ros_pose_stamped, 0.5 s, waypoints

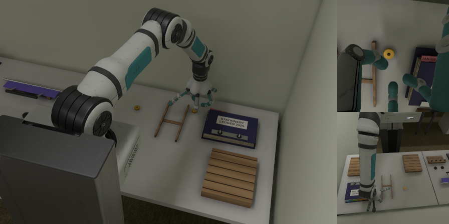R 684 -183 59, 0 0 -100, -75 -66 0, 36, tips 0 -26 133, 111 -36 130, 15 21 132, -15 21 132, -113 -37 129. Base. Camera -487 -351 1135, 70 18 -69, 27 -96 2
pose: {position: {x: 0.6840, y: -0.1828, z: 0.0590}, orientation: {x: 0.911, y: -0.413, z: -0.001, w: 0.001}}
gripper: {position: 0.0357}
thumb: {thumb_x: 0.0000, thumb_y: -0.0260, thumb_z: 0.1326}
index: {index_x: 0.1115, index_y: -0.0361, index_z: 0.1305}
middle: {middle_x: 0.0148, middle_y: 0.0208, middle_z: 0.1322}
ring: {ring_x: -0.0149, ring_y: 0.0212, ring_z: 0.1322}
little: {little_x: -0.1125, little_y: -0.0367, little_z: 0.1292}
base: {forward: 0.0000, left: 0.0000, turn_left: 0.000}

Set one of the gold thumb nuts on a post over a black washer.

pose: {position: {x: 0.6943, y: -0.1711, z: 0.0238}, orientation: {x: 0.859, y: -0.512, z: 0.000, w: 0.000}}
gripper: {position: 0.0353}
thumb: {thumb_x: 0.0000, thumb_y: -0.0259, thumb_z: 0.1326}
index: {index_x: 0.1136, index_y: -0.0368, index_z: 0.1284}
middle: {middle_x: 0.0148, middle_y: 0.0210, middle_z: 0.1321}
ring: {ring_x: -0.0149, ring_y: 0.0214, ring_z: 0.1322}
little: {little_x: -0.1126, little_y: -0.0368, little_z: 0.1291}
base: {forward: 0.0000, left: -0.0001, turn_left: 0.000}
